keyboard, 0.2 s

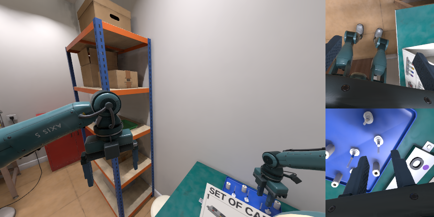R 467 522 385, 1 100 -1, -3 -1 -100, 35. L -142 261 267, 0 100 0, 88 0 47, 110. Base. Camera 632, 0 24 97, 100 0 0

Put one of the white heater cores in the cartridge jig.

R> f1
